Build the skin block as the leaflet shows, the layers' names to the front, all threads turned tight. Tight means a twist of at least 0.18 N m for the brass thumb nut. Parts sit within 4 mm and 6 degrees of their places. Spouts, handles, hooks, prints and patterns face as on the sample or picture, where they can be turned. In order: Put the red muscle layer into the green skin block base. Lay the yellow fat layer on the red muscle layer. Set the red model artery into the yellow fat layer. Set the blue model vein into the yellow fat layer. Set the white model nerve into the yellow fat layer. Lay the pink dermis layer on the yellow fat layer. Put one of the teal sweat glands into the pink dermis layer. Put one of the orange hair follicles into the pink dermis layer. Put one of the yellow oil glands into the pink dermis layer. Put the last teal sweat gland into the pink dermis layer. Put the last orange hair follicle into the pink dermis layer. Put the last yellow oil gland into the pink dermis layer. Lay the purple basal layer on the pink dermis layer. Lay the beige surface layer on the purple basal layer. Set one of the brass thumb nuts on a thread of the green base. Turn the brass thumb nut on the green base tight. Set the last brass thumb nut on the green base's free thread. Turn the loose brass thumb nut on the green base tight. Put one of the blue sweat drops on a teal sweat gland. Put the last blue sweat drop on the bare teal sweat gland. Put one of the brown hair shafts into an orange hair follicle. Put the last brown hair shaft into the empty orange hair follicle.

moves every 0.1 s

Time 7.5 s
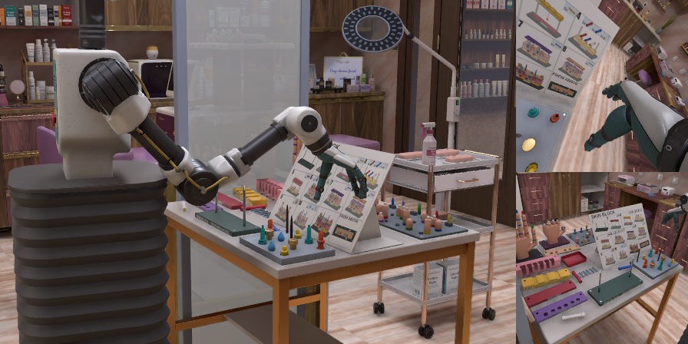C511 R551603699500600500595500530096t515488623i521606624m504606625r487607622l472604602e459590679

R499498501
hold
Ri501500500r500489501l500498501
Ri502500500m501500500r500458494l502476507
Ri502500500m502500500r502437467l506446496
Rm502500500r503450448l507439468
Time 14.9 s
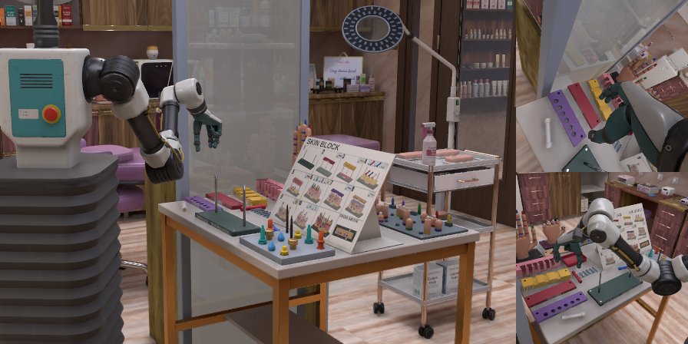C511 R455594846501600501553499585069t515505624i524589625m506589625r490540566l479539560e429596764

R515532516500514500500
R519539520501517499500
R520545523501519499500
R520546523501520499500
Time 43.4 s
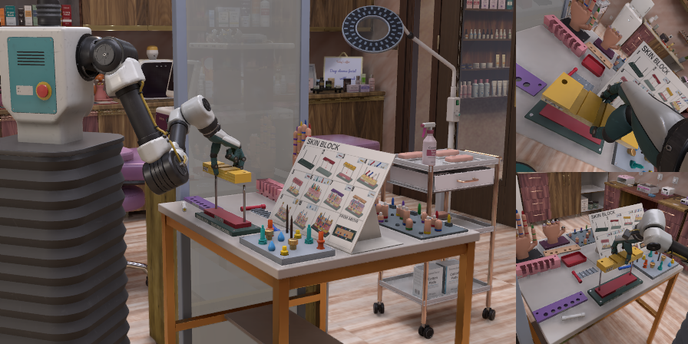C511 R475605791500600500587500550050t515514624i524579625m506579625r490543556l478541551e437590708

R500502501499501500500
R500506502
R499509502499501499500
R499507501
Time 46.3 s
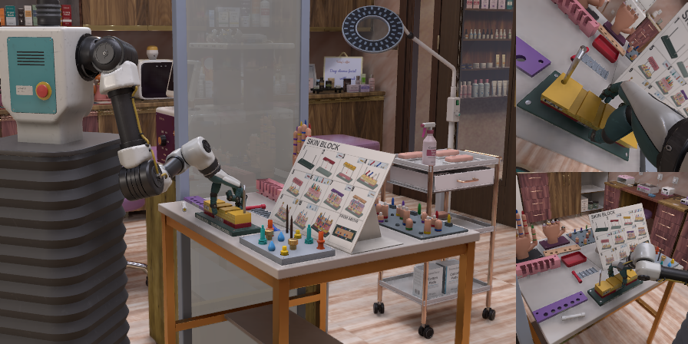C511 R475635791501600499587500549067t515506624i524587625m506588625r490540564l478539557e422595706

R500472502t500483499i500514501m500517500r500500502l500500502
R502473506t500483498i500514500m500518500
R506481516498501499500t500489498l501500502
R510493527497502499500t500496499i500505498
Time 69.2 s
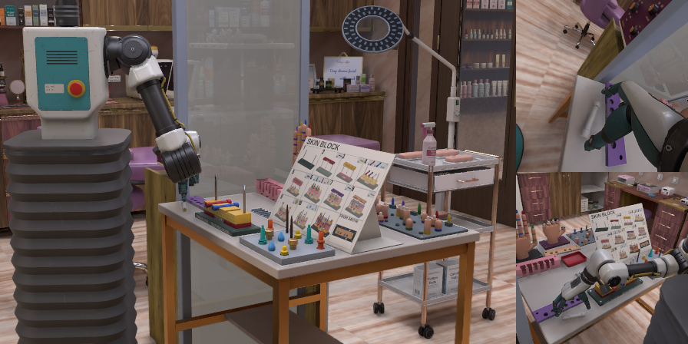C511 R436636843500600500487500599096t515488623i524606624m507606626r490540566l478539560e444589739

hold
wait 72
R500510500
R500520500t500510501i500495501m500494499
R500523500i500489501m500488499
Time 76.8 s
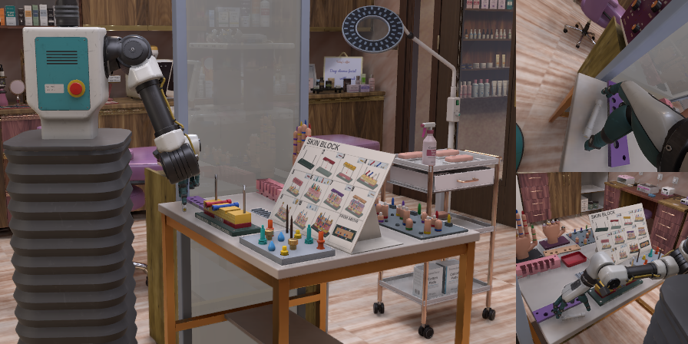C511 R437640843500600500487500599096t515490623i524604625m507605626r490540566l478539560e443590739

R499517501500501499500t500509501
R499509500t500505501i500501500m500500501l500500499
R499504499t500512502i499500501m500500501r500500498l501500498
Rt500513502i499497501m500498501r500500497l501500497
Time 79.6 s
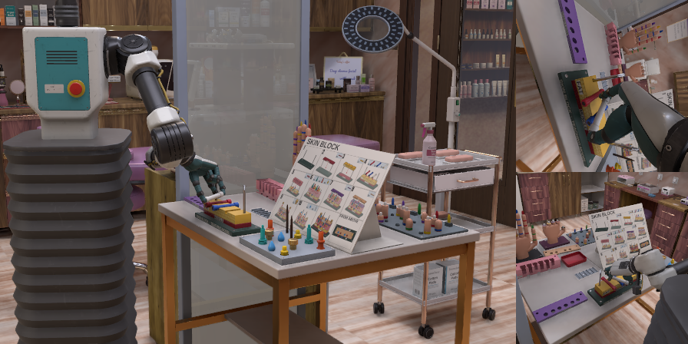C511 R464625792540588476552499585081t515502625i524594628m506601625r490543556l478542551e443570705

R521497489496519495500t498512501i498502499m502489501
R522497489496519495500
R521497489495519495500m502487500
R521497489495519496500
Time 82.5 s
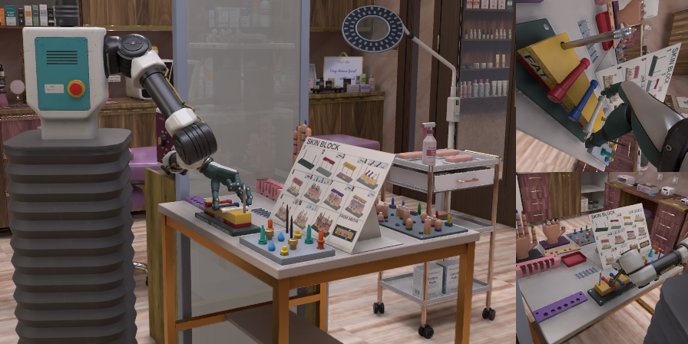C511 R479628782529580447586503552091t515494625i524600626m506602625r490541564l479539558e456572718

R503476512t500513500i500488500m500488500
R507485525503501502500t500504500i500497500m500499500
R512494538506502503500t500504500i500499500m500497500l500500499
R516499549508503504500t500502500i500498500m500495500l501500500
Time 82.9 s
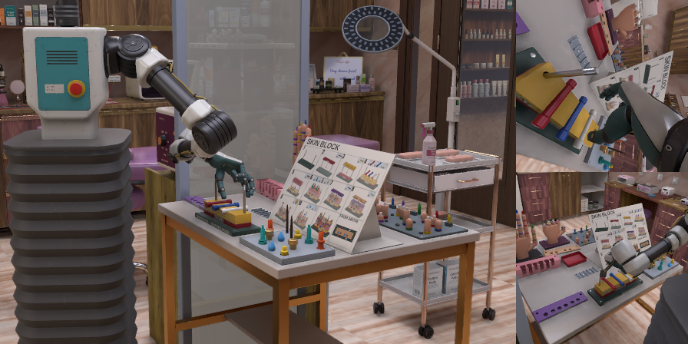C511 R484623793525584451586503550074t515504625i524591626m506594625r490541565l478539559e468565726

R517501554508503504500m500495500
R517502556509502504500i500501500m500499500
R518501556509502504500t500507500i500498500m500497500r500500499l500500499
R518501555509502504500t500499500i500501500m500499500r500500501l499500500
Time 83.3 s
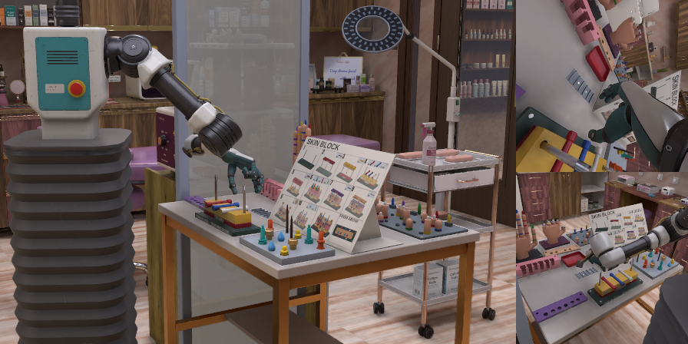C511 R491625815518590460588503547066t515508625i523589626m506589625r490541565l479539559e472569741

R518501555509502504500t500504500i500497500m500497500r500499500
R518502554510502504500t500497500i500500499m500499500r500500501l500500501
R518501554510502504500m499500500
R518501554510502503500t500497500i500501500m500501500
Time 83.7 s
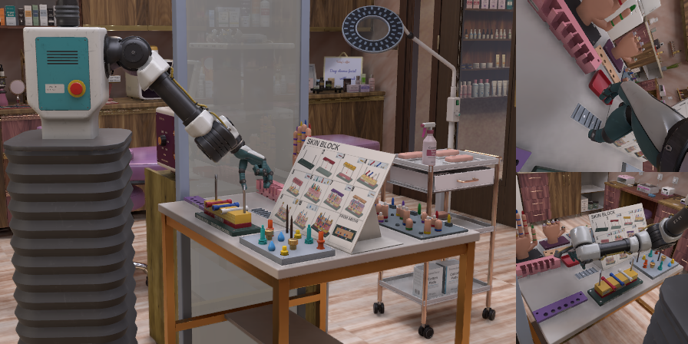C511 R499626837511595472589503545067t515506625i523589625m506588625r490540566l478539560e468576756

R518501555510502503500
R518502555510502503500
R518502554509502503500
R518502554510502503500
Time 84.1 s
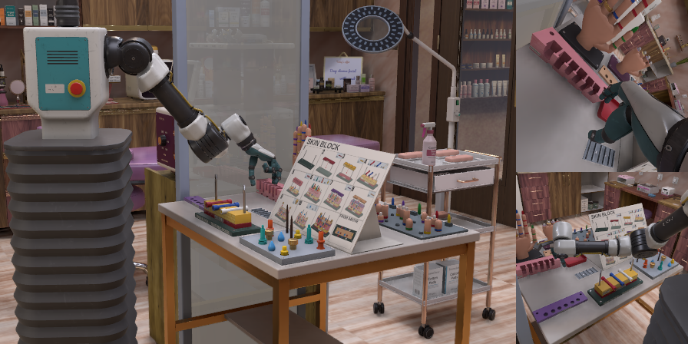C511 R507627859506598483591502542069t515505625i523589625m506589625r490540566l478539560e461580776

R518502554510502503500
R517502552510502503500
R516502548509501502500
R513501539507501501500
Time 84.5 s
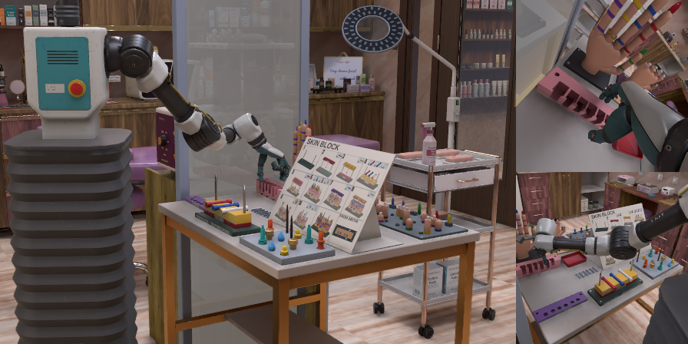C511 R514628880501600496592501540069t515505625i523589625m506589625r490540566l478539560e454575797

R509501530506501501500
R504499516
hold
R499498498
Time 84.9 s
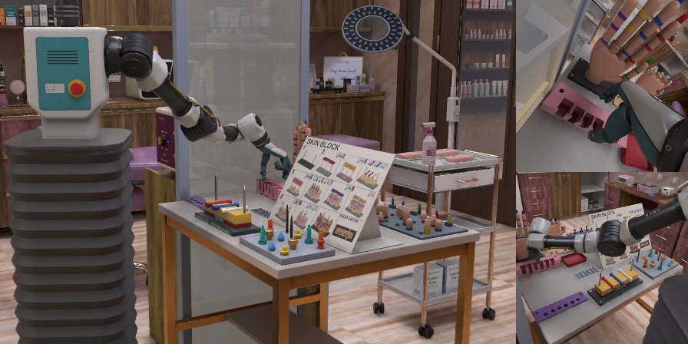C511 R516629887500600500592500539069t515505625i523589625m506589625r490540566l478539560e451570808

hold
hold
hold
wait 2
R498497497
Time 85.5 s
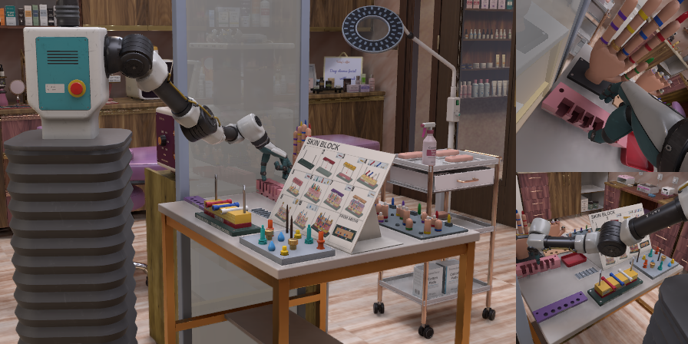C511 R516629887500600500592500539069t515505625i523589625m506589625r490540566l478539560e451570808

hold
hold
hold
R500508499
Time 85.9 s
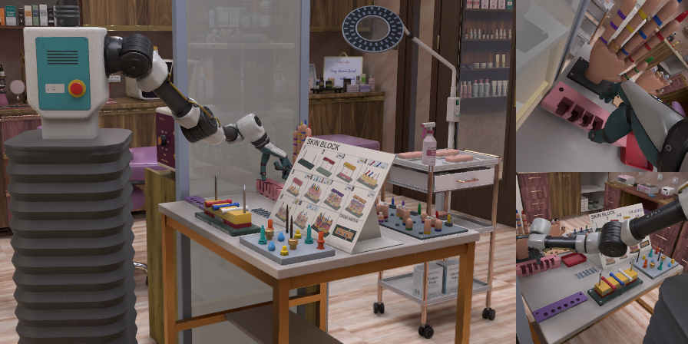C511 R516629886500600500592500539069t515505625i523589625m506589625r490540566l478539560e452570807

R501517498
R500520498
R499514499501500500500
R498508499
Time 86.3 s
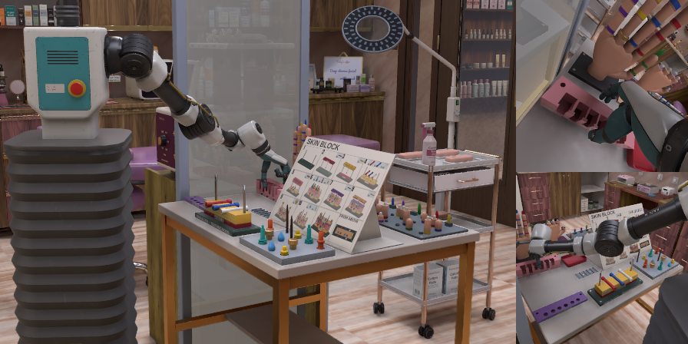C511 R516636886500600500592500539069t515505625i523589625m506589625r490540566l478539560e449568811

hold
hold
Rt500505500i500495500m500494500
Rt500511500i500488500m500488500
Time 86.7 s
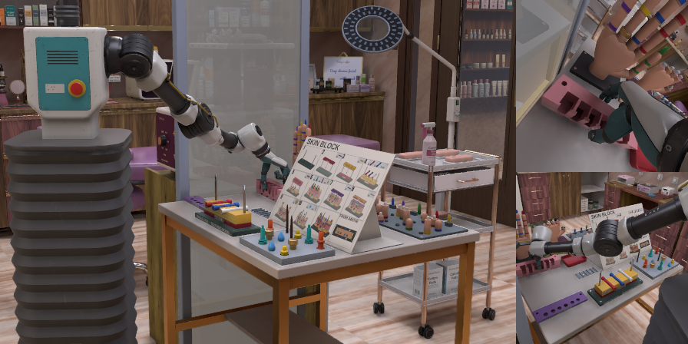C511 R516637887500600500592500539067t515506625i523588626m506588625r490540566l478539560e449568812

Rm500488500
Rt500508500i500495500m500495500
Rt500503499i500498499m500497499
Rt501517498i499492499m500492498r500500497l501500498
Rt502530494i499485498m500485496
Rt503534492i499483497m499483495r500500497l501500497
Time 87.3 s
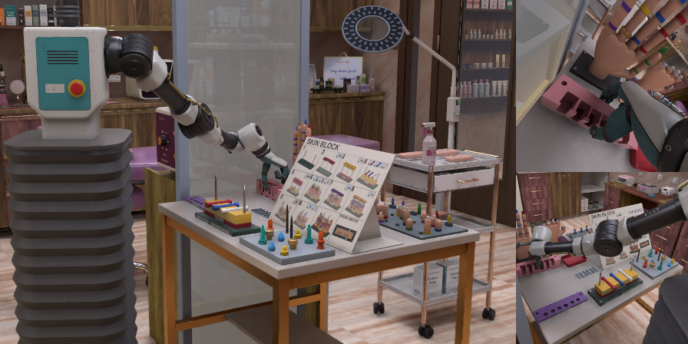C511 R516637886500600500592500539051t515513624i523579625m506579625r490541565l479539559e449568812

Rt503536491i499481497m499482495r500500497l501500497
Rm499481495r500500497
Rt502535491m500482495r500500497l500500498
Rt502533492i498483497m500483496r500500497l500500498
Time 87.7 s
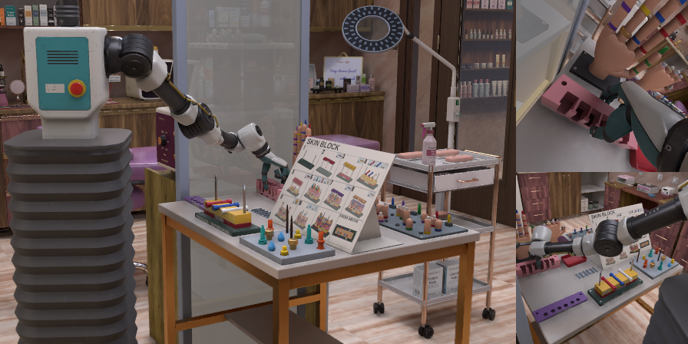C511 R516637886500600500592500539050t515513625i524578625m506578625r490540561l479539555e449568812

Rt502530493i498485497m499485496l500500498
Rt502526495i499486498m499486497r500501497l500501498
Rt502524496i499488498m499487497l500501498
Rt501522496m500488497
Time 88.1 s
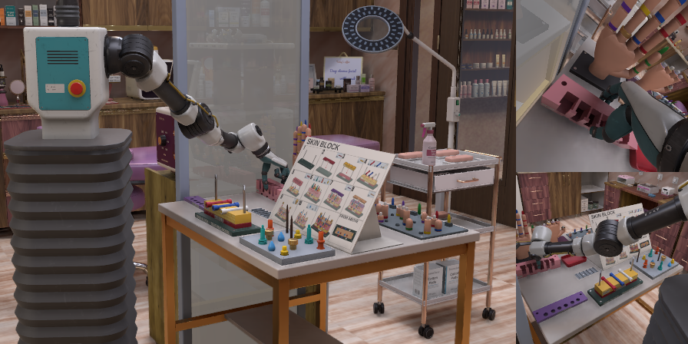C511 R516637886500600500592500539050t515513625i524578625m506578625r490541557l479540552e449568812

Ri499489498m500489497r499501499l500501499
Rt501521496l500501499
R499496497t501524496i499488498m500488497
Rt502528495i499487498m499486497r500501499l500501499
Rt502531494i499485498m499485496
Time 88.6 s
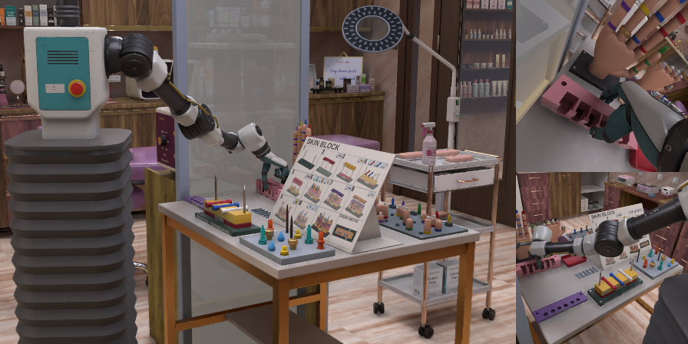C511 R516637886500600500592500539050t515513624i524578625m506578625r490542556l478542551e449568811

R499496499r500501499
hold
Rt502529494
R499491499t502528495i499486498m500486497
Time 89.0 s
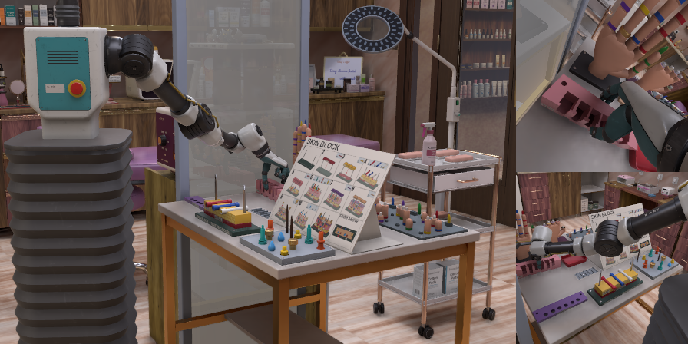C511 R517637886500600500592500539050t515513624i524578626m506578625r490543556l478542551e449568811

R499480499t502527495i499487498m500487497
R495469497500499500500t502526496
R487463494500497500500t501525496i499488498
R480463491500495500500t501524496m499488497
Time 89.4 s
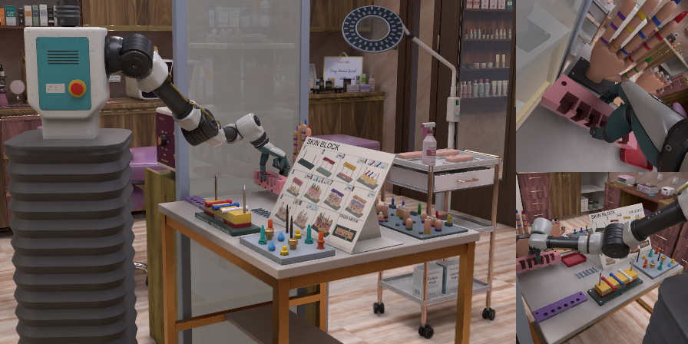C511 R514626885500600500591500541050t515512625i524578626m506578626r490543556l478542551e452572804

R472461489500493500500i499489498
R466462487500492500500
R462460485500490500500t502525495i499488498
R459458484500490500500
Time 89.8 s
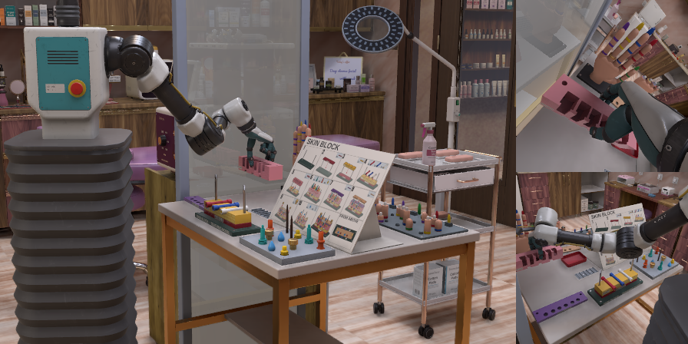C511 R501612880501600501585499552050t515513624i524578625m506578626r490543556l478542551e457577791

R459456484500489501500t502527495i499487498m500487496
R459457485500490501500
R466463488499491500500
R474472491499493500500
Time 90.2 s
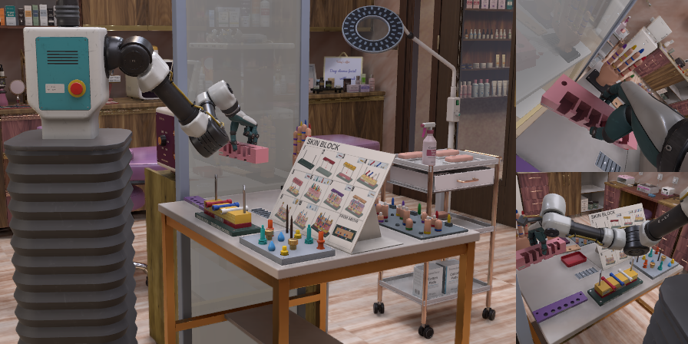C511 R486597875501600500578499562050t515513624i524578625m506578626r490543556l478542551e461577783

R485483494
R493491497
hold
hold
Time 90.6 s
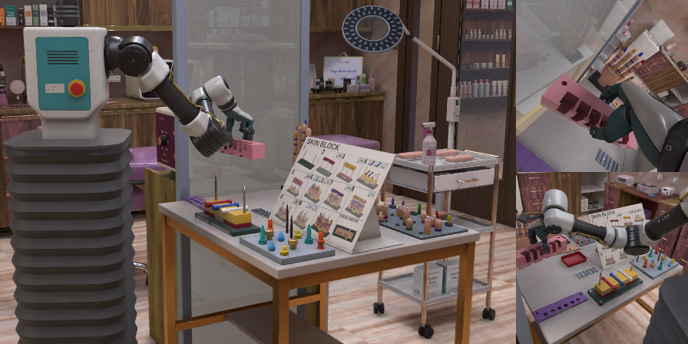C511 R483595874500600500577500564050t515513624i524578625m506578626r490543556l478542551e462577783

hold
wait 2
R499498501
hold
hold
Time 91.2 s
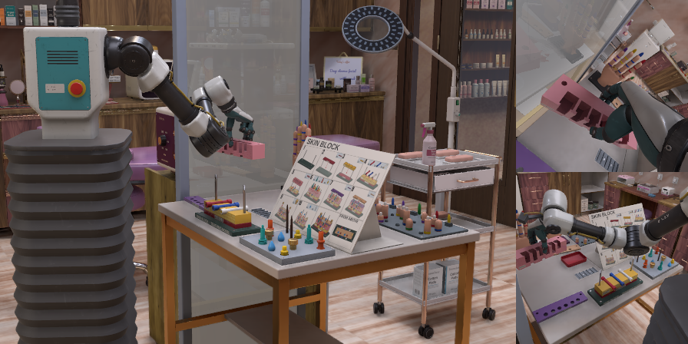C511 R483595874500600500577500564050t515513624i524578625m506578626r490543556l478542551e461577784

hold
B498501498
B491503489
B480508474
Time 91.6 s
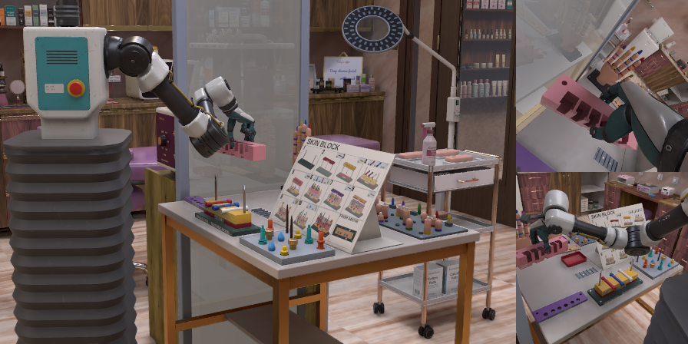C511 R485596871500600500578500562050t515513624i524578625m506578626r490543556l478542551e461577781

B468513459
B457518446
B449521435
B444524429
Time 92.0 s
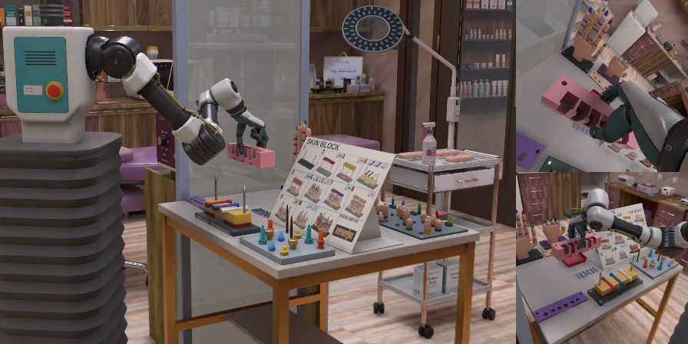C511 R495595830500600500587500549050t515513624i524578625m506578626r490543556l478542551e459577749

B442525425
B442525425
B446523429
B451521436
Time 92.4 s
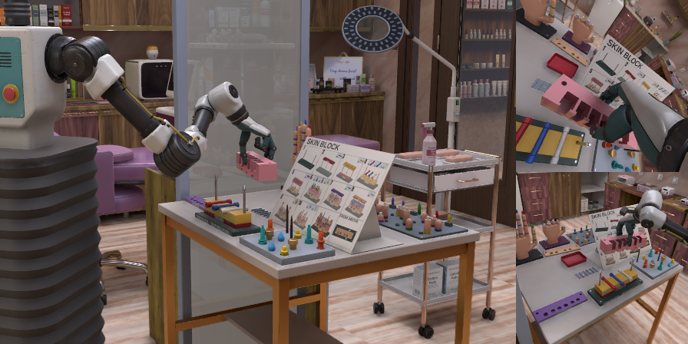C511 R498594777500600500595500530050t515513624i524578625m506578626r490543556l478542551e445577707

B459518446
B469513459
B480508475
R502500505 B492503489
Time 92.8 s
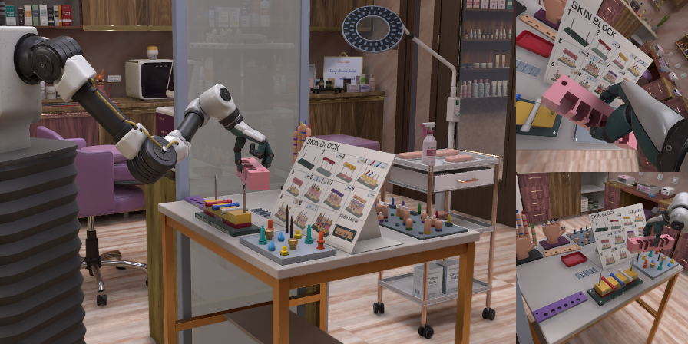C511 R495594751500600500598500519050t515513624i524578625m506578626r490543556l478542551e433577684

hold
hold
hold
hold
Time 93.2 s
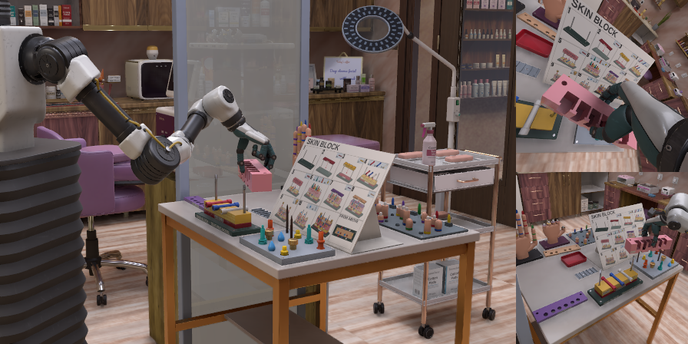C511 R497596753500600500598500519050t515513624i524578625m506578626r490543556l478542551e433577683

hold
hold
hold
hold
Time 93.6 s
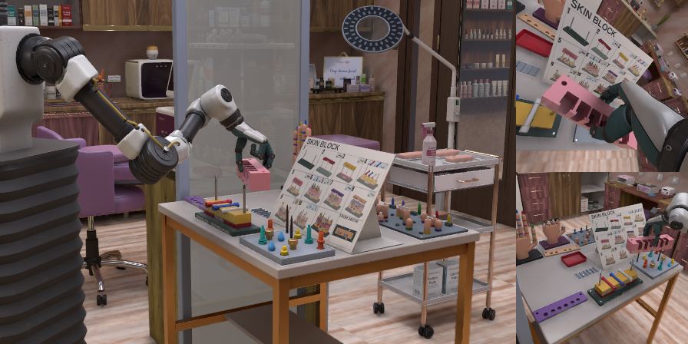C511 R496595752500600500598500519050t515513624i524578625m506578626r490543556l478542551e433577683

R499498502
R493498510500498500500
R487499521500495500500
R479501535500492500500
